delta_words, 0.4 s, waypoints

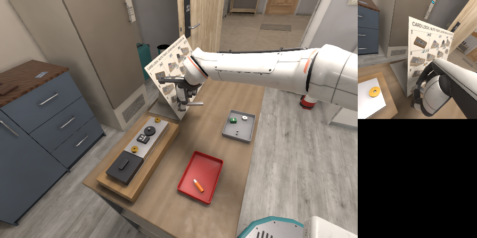R -26 487 575, -13 99 -3, -13 1 99, 2, tips 24 50 155, 25 83 157, 9 64 89, -15 61 80, -32 59 72. Base. Camera 581, -5 70 71, 100 7 0

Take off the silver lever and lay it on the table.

R right 67 down 37 away 72 tipnear 1 ccw 17 tipleft 4 close 2t504527484i506473481m500500500r500500500l501500500 B500500500
